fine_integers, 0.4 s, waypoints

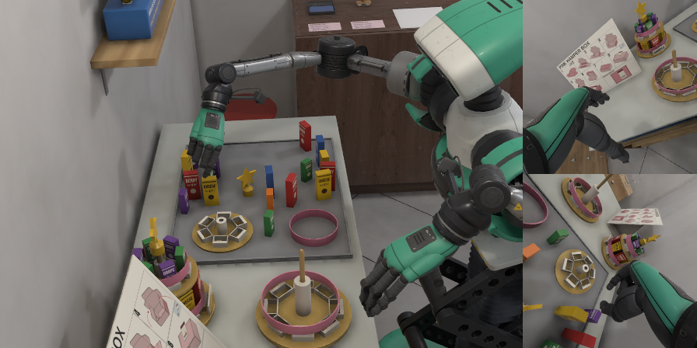R 628 -209 144, 33 -1 -94, 10 99 3, 12, tips 15 28 124, 16 67 125, 6 44 74, -10 40 66, -22 39 59. L 351 382 260, 0 0 -100, -100 0 0, 96, tips 15 12 123, 21 -106 124, 4 -106 125, -13 -107 122, -28 -104 102. Base. Camera 632 1090 1009, -8 -82 -57, -99 14 -6
62836,-20932,14372,1512,28018,121,1204,1491,2810,12405,1554,6657,12490,632,4372,7380,-979,4043,6573,-2152,3890,5950,35137,38217,26005,22209,-22215,-86,9600,1512,1201,12308,2106,-10567,12423,401,-10621,12529,-1250,-10689,12155,-2810,-10440,10220,0,0,0

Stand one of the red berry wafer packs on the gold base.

66742,-28173,11963,634,27128,-197,1159,1481,2780,12446,1548,6612,12482,627,4384,7401,-982,4050,6582,-2133,3885,5952,35135,38213,26009,22209,-22214,-92,9600,1512,1201,12308,2106,-10568,12423,401,-10621,12529,-1250,-10689,12155,-2810,-10440,10220,7,9,1
